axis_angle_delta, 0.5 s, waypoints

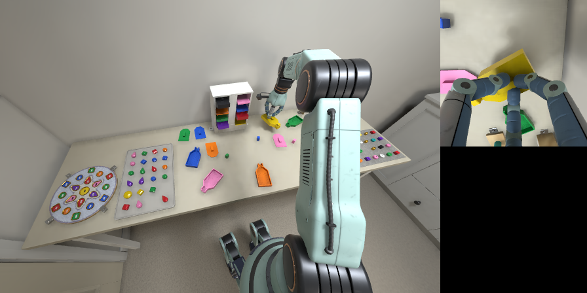R 532 -296 82, 7 1 -100, 67 -75 4, 8, tips 0 -14 145, 8 4 146, -11 7 146. Base. Camera 49 182 612, 57 -22 -79, -37 -93 0

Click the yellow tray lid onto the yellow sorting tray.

position: -8.1 8.4 0.1; rotation: 0.00 0.01 1.00 36.2; gripper: 0.0; thumb: 0.0 0.8 -0.4; index: -0.9 -0.5 -0.5; middle: 1.0 -0.6 -0.6
base: 0.0 0.1 0.0
